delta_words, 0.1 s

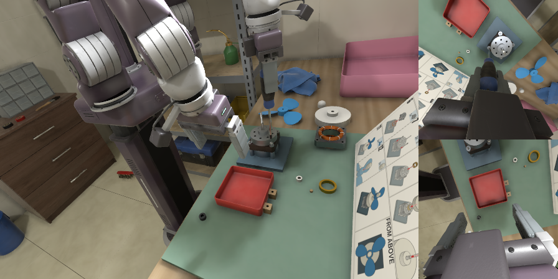R -44 283 371, 14 97 21, 84 -1 -54, 94. L 89 236 509, 0 100 0, -1 0 100, 29. Base. Camera 497, -14 57 81, 97 24 0

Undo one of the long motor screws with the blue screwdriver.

R right 0 L left 2 near 4 cw 30 close 29 B500500500
